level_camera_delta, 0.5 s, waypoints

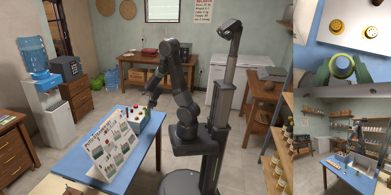R -26 812 1281, -39 92 3, 7 0 100, 39. Base. Camera 998, -2 47 88, 100 4 0

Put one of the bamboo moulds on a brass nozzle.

R452490575500526500461
